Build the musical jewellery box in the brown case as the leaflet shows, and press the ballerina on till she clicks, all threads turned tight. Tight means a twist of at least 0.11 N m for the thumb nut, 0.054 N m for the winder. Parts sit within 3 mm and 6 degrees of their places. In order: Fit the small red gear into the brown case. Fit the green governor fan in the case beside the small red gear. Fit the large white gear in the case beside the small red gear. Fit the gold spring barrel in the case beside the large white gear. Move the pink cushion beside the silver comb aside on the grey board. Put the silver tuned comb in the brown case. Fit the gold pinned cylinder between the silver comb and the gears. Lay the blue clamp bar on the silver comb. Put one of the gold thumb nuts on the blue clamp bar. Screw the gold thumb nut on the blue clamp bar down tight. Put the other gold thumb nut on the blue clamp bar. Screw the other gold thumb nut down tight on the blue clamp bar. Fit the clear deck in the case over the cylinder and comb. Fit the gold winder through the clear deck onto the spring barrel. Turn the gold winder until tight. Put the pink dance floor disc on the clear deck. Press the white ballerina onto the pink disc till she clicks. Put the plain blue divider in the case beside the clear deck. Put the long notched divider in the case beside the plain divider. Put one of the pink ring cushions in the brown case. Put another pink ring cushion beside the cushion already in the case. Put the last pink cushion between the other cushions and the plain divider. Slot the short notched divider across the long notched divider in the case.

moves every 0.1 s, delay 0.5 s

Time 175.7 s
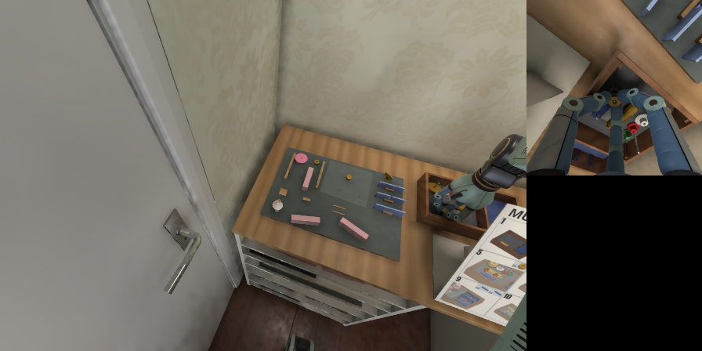C555 R639659331500600500525500597012t500486646i514505646m490511646e595543278

R501500499500517500500i478493487m511474486
R501500499500511501500
R501500499500508501500t501519490i479494488m509472487
R501500498500507500500
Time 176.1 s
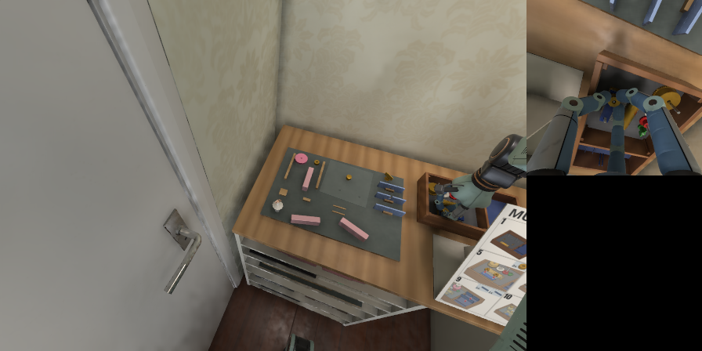C555 R639659331500600500555500583012t500486647i513504646m493513646e595543278

R500500498499507500500i481495489m508471487
R500500498499508500500
R500500499500499500500
Rt501520489i482496490
